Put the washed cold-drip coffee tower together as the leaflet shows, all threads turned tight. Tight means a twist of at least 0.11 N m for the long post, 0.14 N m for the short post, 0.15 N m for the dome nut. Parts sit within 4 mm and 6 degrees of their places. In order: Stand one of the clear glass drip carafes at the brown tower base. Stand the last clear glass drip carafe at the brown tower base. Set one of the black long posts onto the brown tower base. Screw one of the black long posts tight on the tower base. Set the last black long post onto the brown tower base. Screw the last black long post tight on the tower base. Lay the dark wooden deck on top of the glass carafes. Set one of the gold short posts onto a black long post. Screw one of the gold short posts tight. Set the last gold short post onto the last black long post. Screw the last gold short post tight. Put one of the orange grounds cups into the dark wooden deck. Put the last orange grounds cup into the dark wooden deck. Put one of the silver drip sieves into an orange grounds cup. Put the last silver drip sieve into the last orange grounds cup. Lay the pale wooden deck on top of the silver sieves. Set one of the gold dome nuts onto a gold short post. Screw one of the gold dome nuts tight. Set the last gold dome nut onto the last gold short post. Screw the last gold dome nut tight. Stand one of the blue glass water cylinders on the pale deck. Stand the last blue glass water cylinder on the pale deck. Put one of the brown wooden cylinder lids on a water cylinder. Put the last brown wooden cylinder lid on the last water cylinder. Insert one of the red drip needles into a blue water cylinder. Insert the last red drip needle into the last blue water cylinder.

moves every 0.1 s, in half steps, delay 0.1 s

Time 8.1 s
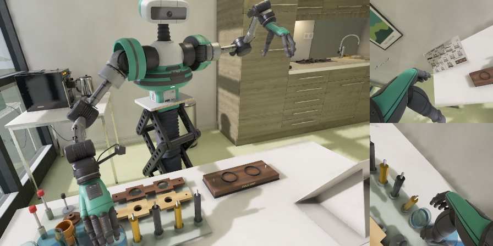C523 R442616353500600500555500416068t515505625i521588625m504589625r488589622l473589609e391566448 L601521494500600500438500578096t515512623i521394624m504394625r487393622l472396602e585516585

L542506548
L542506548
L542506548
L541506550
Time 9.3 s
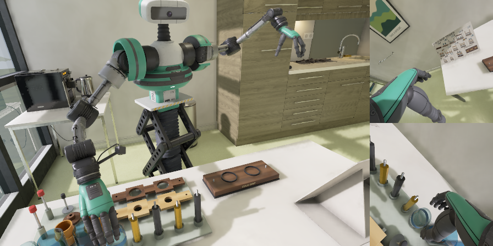C523 R442616353500600500555500416068t515505625i521588625m504589625r488589622l473589609e391566448 L628525524500600500438500578096t515512623i521394624m504394625r487393622l472396602e573516605

hold
L502500501
hold
hold
R506506505
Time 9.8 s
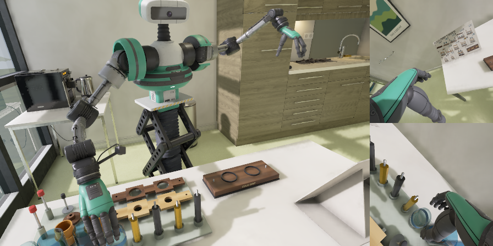C523 R442616353500600500555500416068t515505625i521588625m504589625r488589622l473589609e391566448 L629526525500600500438500578096t515512623i521394624m504394625r487393622l472396602e572516606

R512514508m500499500
R510526507
R505532504
R501530503
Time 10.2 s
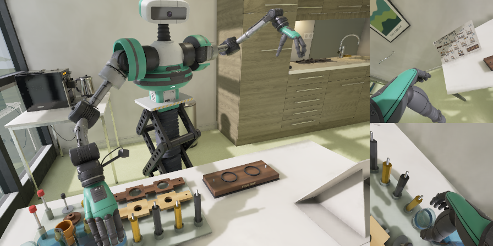C523 R444621354500600500555500416068t515505625i521588625m504588625r488589622l473589609e391568449 L629526525500600500438500578096t515512623i521394624m504394625r487393622l472396602e572516606

R500526500
R500522500
R500514500
R500506500
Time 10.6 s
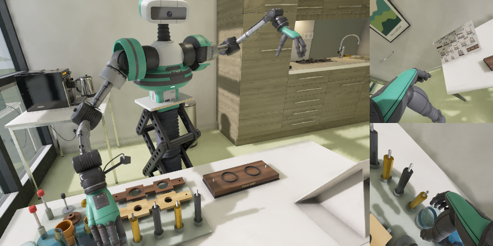C523 R444626355500600500555500416068t515505625i521588625m504588625r488589622l473589609e393570450 L629526525500600500438500578096t515512623i521394624m504394625r487393622l472396602e572516606

R500502500
hold
hold
Rt500502500i500497500m500497500r500497500l500499500
Rt500508500i500492500m500492500r500492500l500493500
